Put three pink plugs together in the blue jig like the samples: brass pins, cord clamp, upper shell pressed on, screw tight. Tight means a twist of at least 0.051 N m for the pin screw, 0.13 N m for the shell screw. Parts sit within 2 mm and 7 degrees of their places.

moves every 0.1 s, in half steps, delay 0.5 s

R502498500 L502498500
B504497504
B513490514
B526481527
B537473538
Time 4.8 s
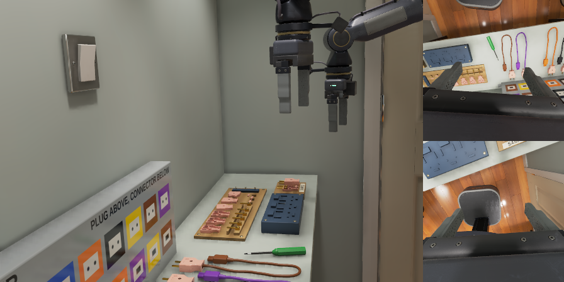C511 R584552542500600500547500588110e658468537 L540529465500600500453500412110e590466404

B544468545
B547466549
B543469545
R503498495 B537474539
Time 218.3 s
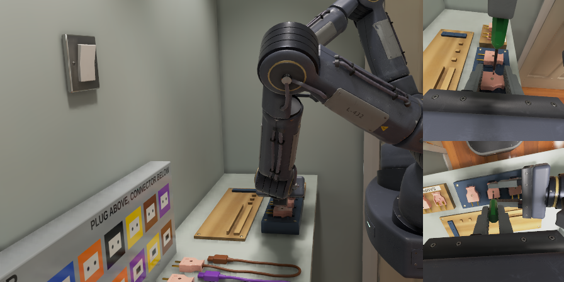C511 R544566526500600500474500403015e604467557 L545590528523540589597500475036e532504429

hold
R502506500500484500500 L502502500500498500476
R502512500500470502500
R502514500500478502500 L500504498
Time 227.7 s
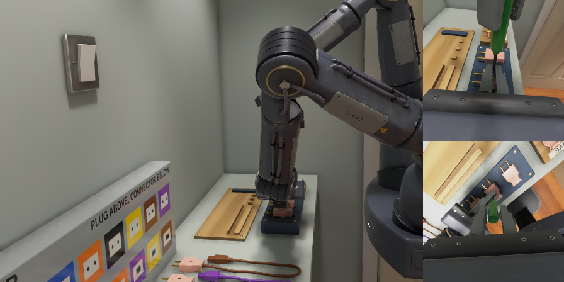C511 R544570526500600500563500578024e608465529 L544592528522540589597500476004e531505429

R502498500500376500500
R502500502500378500500
R502500500500376500500
R502498500500378500500
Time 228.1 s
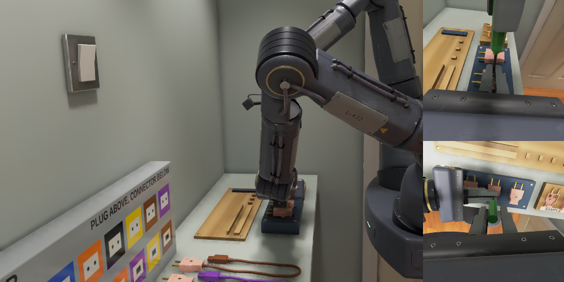C511 R544570526500600500480500598024e606465539 L544592528522540589597500476004e531505429

R502498500500376502500e495504524
R502500502500376502500
R502500500500378500500
R502498500500378500500
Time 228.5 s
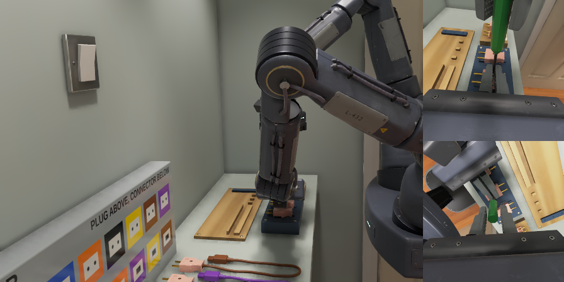C511 R544570526500600500411500546024e604465546 L544592528522540589597500476004e531505429

R502498500500378500500
R504500501500376500500
R502500500500376500500e494506518
R502498500500386500476
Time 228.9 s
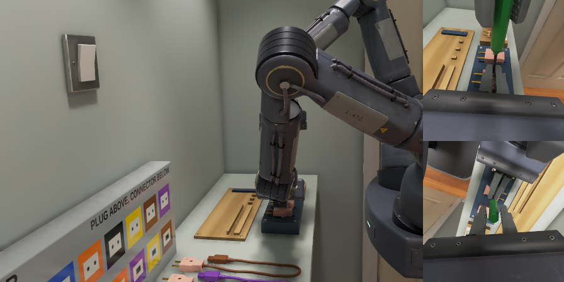C511 R544570526500600500409500458024e603467552 L544592528522540589597500476004e531505429

R502498500500428500500
R502500502500474500500
hold
hold
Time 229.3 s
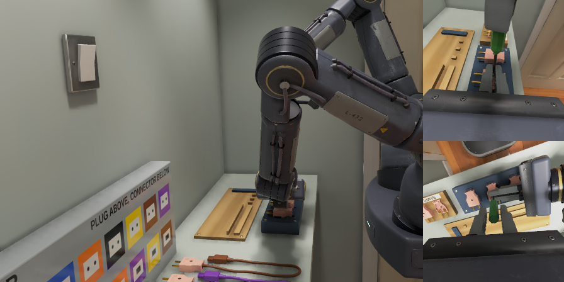C511 R544570526500600500476500403024e602468557 L544592528522540589597500476004e531505429

hold
R502500500500508500500
R502502500500550500500
R502504500500596500500
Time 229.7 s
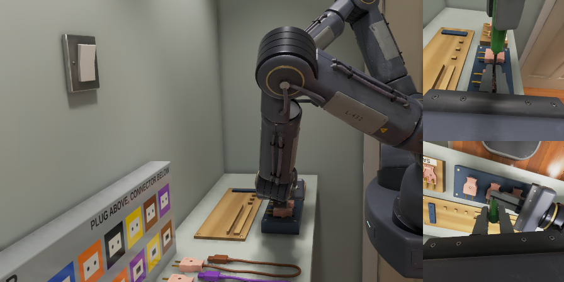C511 R544570526500600500508500400015e601469558 L544592528522540589597500476004e531505429

R502504500500618500500
R502504500500624500500
R502504500500624500500e506492470 L502500500
R502504500500624502500 L502498500
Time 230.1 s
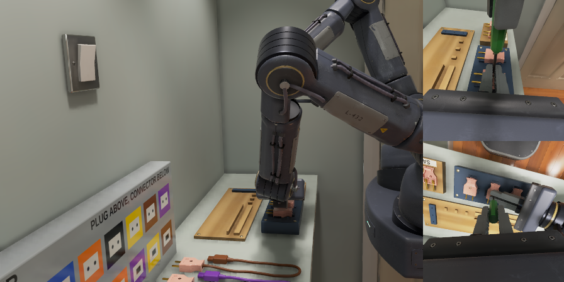C511 R544570526500600500494500400015e602468558 L544592528522540589597500476004e531505429

R502504500500626502500
R502504500500626500500
R502504500500628500500
R502504500500624500500
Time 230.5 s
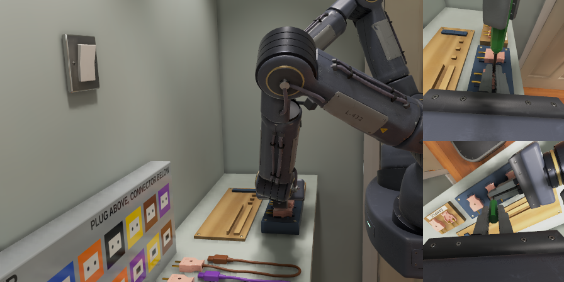C511 R544570526500600500420500440015e603467553 L544592528522540589597500476004e531505429

R502504500500628500500e504496462
R502504500500626500500
R502504500500626500500
R502504500500626500500
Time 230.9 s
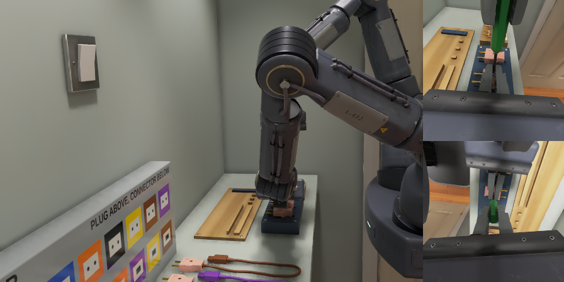C511 R544570526500600500403500525015e604466548 L544592528522540589597500476004e531505429

R502504500500626500500e504500452
R502504500500624502500
R504504499500624502500
R502504500500626500500
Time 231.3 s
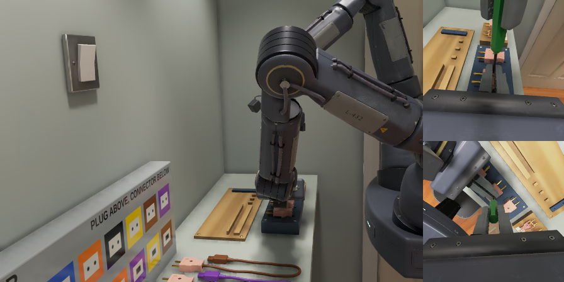C511 R544570526500600500459500591015e606465541 L544592528522540589597500476004e531505429

R502504500500626500500e501508442
R502504500500628500500
R504504499500628502500
R502504500500626502500e501518432
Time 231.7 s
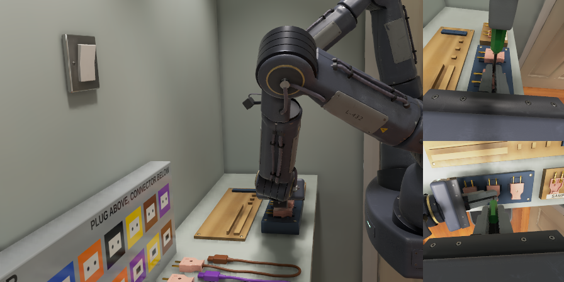C511 R544570526500600500546500589015e607465531 L544592528522540589597500476004e531505429

R502504500500626500500
R502504500500624500500
R502504500500624502500
R502504500500626502500
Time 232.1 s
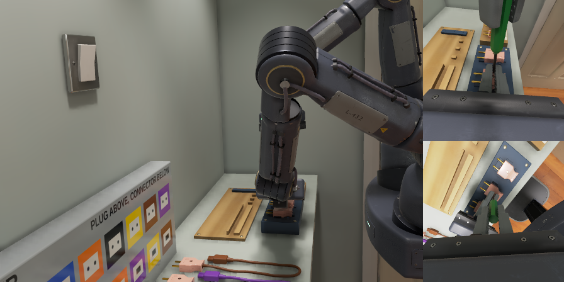C511 R544570526500600500598500519015e608467520 L544592528522540589597500476004e531505429

R502504500500628500500e493542424
R502504500500616500500
R502504500500576502500
R502504500500532502500
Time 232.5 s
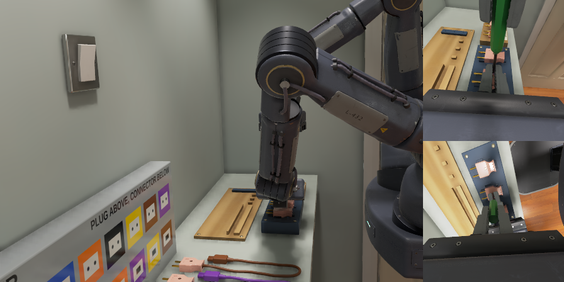C511 R544570526500600500576500436015e608471506 L544592528522540589597500476004e531505429

hold
hold
R502504500500490500500
R502504500500482500510 L502500500
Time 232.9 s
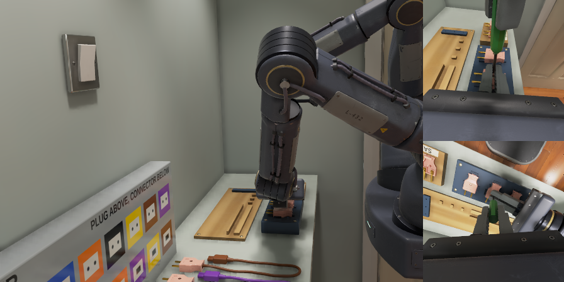C511 R544570526500600500511500401015e607478494 L544592528522540589597500476004e531505429

R502504500500488500509
R502504502
hold
hold
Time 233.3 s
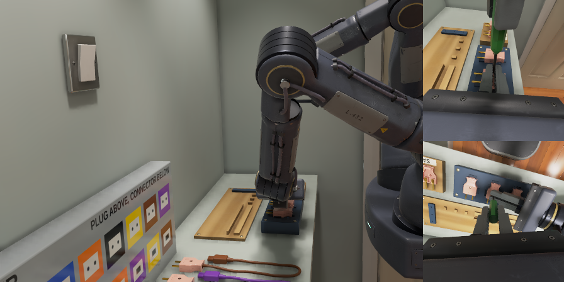C511 R544570526500600500510500401015e607479493 L544592528522540589597500476004e531505429

hold
R502498500498490500500
R502496500498450500500
R502494502500406500500
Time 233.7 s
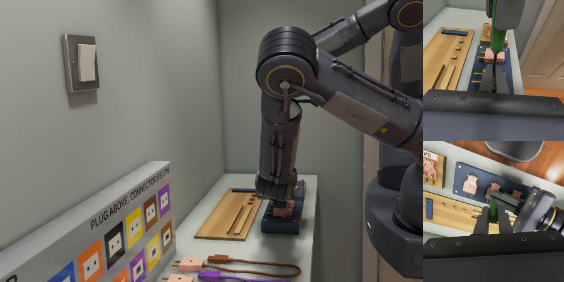C511 R544570526500600500515500401024e607478494 L544592528522540589597500476004e531505429

R502494502500382502500
R502498500500378502500
R502500500500378500500
R502498500500378500500
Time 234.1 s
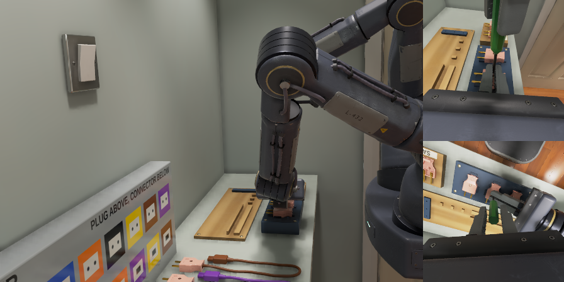C511 R544571526500600500530499405024e607476497 L544592528522540589597500476004e531505429

R502498502500380500500e495482559
R502498502500378500500
R502500500500378500500
R500498500500378500500
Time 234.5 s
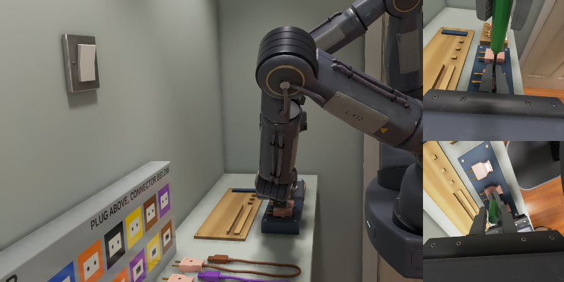C511 R544570526500600500593500463024e609469511 L544592528522540589597500476004e531505429

R502498502500378500500
R502498502500378500500
R504500499500378500500e493500541
R502500500500376500500
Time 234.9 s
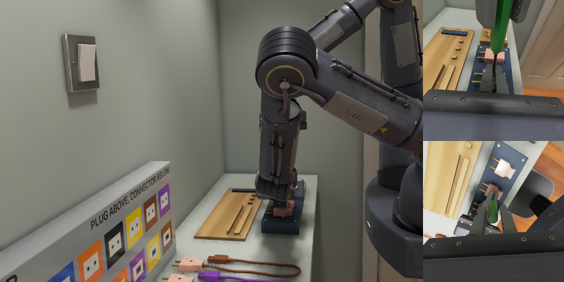C511 R544570526500600500587500549024e608466524 L544592528522540589597500476004e531505429

R502500500500380500500
R502498502500380500500
R502498500500380500500
R502500500500378500500e492504526
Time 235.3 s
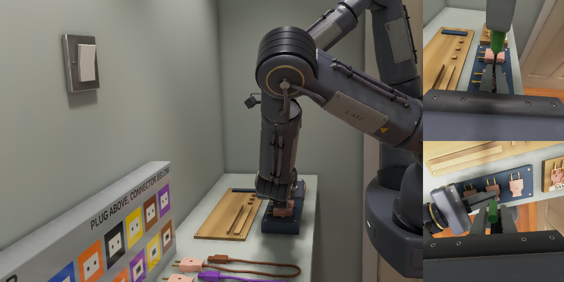C511 R544570526500600500516500599024e607465535 L544592528522540589597500476004e531505429

R502500500500378500500
R502498500500378500500
R502498502500378500500
R502500500500380500500
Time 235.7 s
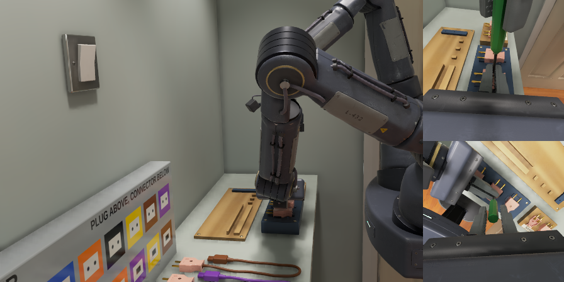C511 R544570526500600500434500575024e605465543 L544592528522540589597500476004e531505429

R502500500500376500500
R502498500500376500500e494504520
R502498502500378500500
R502500500500376500500
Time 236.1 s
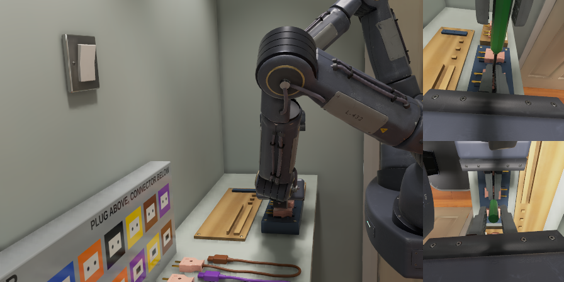C511 R544570526500600500400500496024e604466549 L544592528522540589597500476004e531505429

R502500500498378500500
R502498500498388500476
R502498502500426502500
R502500500500470502500
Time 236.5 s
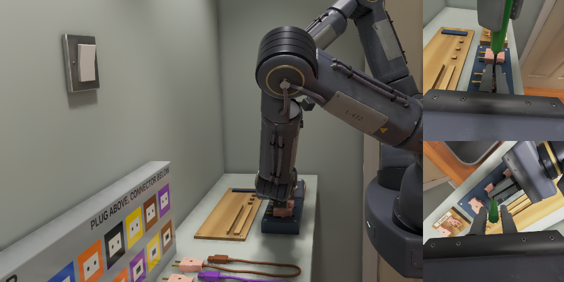C511 R544570526500600500441500419024e602467554 L544592528522540589597500476004e531505429

R502500500500496500500
R502498500
hold
R502498500500508500500
